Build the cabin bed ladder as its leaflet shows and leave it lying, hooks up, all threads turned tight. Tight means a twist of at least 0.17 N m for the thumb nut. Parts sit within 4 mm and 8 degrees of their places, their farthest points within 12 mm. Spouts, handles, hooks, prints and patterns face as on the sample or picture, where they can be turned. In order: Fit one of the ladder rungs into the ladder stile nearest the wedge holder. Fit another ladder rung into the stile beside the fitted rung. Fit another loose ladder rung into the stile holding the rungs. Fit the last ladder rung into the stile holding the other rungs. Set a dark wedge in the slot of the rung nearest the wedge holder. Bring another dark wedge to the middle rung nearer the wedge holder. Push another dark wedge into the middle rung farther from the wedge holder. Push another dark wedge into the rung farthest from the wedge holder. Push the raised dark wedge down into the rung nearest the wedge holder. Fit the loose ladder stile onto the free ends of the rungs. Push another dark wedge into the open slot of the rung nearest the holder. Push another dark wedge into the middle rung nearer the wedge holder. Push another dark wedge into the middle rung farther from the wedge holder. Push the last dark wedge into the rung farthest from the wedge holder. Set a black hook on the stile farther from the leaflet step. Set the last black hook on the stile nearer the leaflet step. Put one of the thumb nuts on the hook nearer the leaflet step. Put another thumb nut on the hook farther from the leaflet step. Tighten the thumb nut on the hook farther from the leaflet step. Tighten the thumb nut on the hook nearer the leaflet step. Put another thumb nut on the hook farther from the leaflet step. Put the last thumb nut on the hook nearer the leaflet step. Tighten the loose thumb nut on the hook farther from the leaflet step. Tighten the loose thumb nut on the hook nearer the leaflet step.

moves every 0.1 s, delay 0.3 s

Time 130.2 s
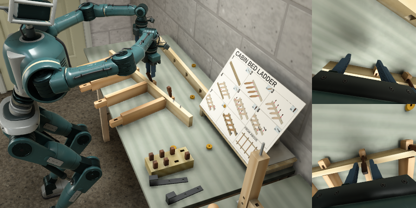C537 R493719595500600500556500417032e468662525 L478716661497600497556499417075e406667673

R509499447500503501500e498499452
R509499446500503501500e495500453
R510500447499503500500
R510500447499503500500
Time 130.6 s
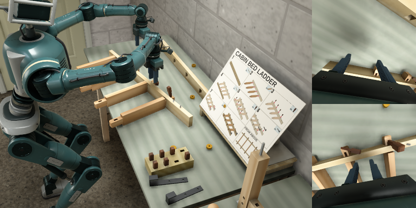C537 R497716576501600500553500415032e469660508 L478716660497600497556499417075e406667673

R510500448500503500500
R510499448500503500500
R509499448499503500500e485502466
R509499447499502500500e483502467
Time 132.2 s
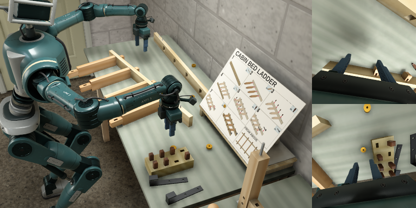C537 R514715481500600501537501407032e445667453 L478716660497600497556499417075e406667673

R501504494
hold
hold
hold
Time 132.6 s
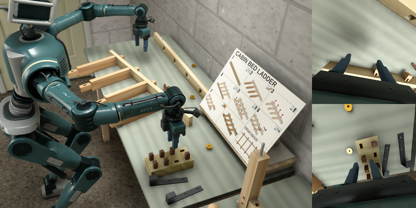C537 R516718469500600501535501406032e443669451 L478716660497600497556499417075e406667673

hold
R500509501
R500517501
R500519500
R500516501500500499500
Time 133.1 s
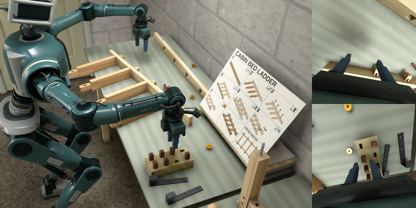C537 R516718469500600501535501406032e443669451 L478716660497600497556499417075e406667673

R500509501
R500503500
hold
R500500500500500500468
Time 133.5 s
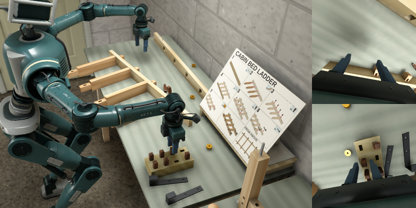C537 R516725470501600500535500406032e443671451 L478716660497600497556499417075e406667673

hold
hold
hold
hold
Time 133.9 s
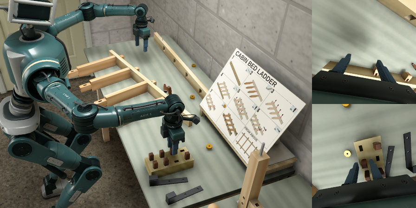C537 R516726470501600500535500406029e443671451 L478716660497600497556499417075e406667673

hold
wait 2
R500487500
R499473500
R499461503 L500500500
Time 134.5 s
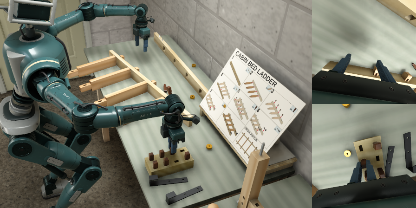C537 R516726470501600500535500406014e443671451 L478716660497600497556499417075e406667673

R498455508
R493461524500499501500e505487506
R489473539500498501500e504487506
R487485547499498500500
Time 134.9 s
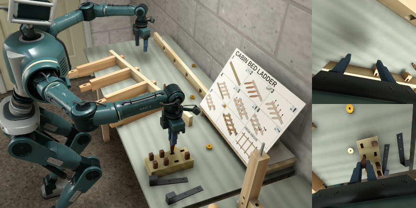C537 R515713471501600501535500406014e443669451 L478716660497600497556499417075e406667673

R486494550500498500500
R485499551501498501500
R485500552501498501500
R485500552500498500500e512491515
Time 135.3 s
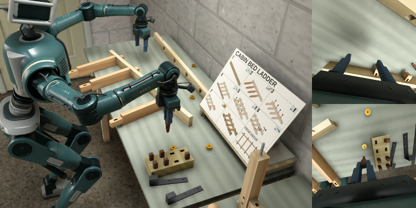C537 R511702488501600499537499407014e445664454 L478716660497600497556499417075e406667673

R486500552500498500500
R486500551501498500500
R485501551501497500500
R485500552
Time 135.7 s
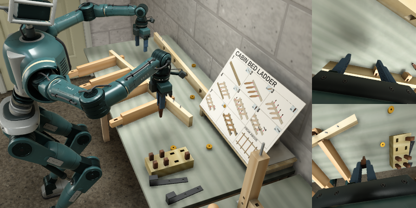C537 R504702511501600499540499408014e450662459 L478717660497600497556499417075e406667673

R486500552500498501500e517490531
R486500551500498500500e515489532
R485500551501498500500e514491534
R485500551501497500500e513493536
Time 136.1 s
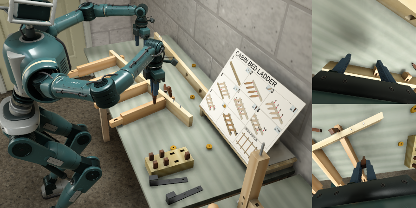C537 R497702534501600500543500410014e457659470 L478716660497600497556499417075e406667673

R486500551e512494539
R486500552500498500500e510494542
R486500551500498500500e508496543
R485500551501498500500e505496544
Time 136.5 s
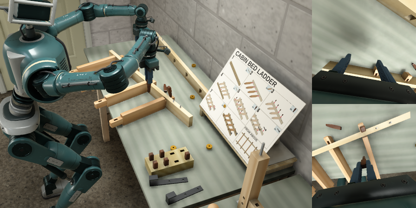C537 R491702557500600500547500411014e464654485 L478716660497600497556499417075e406667673

R485500552501497500500e502496546
R486500551e499497547
R485500551500498500500
R485500551500498500500
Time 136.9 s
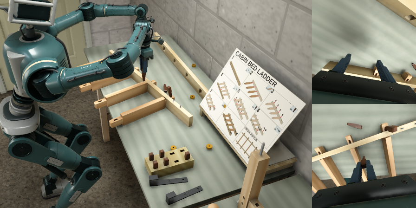C537 R483702583500600500550500413014e467652510 L478716660497600497556499417075e406667673

R486500552501498499500
R486500552501498499500
R486501550501497500500e481504550
R486507547e478505548
